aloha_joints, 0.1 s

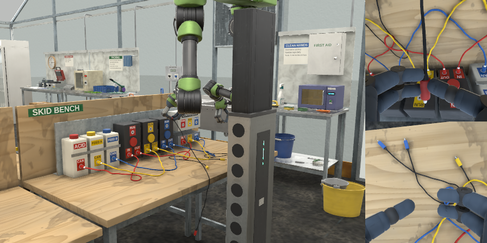R joints 9 -22 123 -43 -104 -114, 259 -329 203, -26 0 -97, 0 100 0, 27, tips 0 -23 129, 12 22 130, -12 21 131. L joints -51 -28 136 -45 -109 -62, 304 103 266, 36 -15 -92, 28 96 -5, 4, tips 0 10 126, 12 -11 129, -12 -12 130. Torso joints 830. Base. Camera -920 1420 546, 65 -74 -16, -75 -66 0
[-0.887, -0.483, 2.379, -0.786, -1.909, -1.078, 0.03, 0.000, 0.010, 0.126, 0.012, -0.011, 0.129, -0.012, -0.012, 0.130, 0.158, -0.380, 2.145, -0.754, -1.809, -1.996, 0.22, 0.000, -0.023, 0.129, 0.012, 0.022, 0.130, -0.012, 0.021, 0.131, 0.830, 0.000, 0.000, 0.000]

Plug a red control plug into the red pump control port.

[-0.774, -0.391, 2.406, -0.823, -1.885, -1.243, 0.00, 0.000, -0.001, 0.119, 0.012, 0.000, 0.123, -0.012, 0.001, 0.123, 0.158, -0.379, 2.145, -0.753, -1.809, -1.996, 0.22, 0.000, -0.023, 0.130, 0.012, 0.022, 0.131, -0.012, 0.022, 0.131, 0.830, 0.000, 0.000, 0.000]
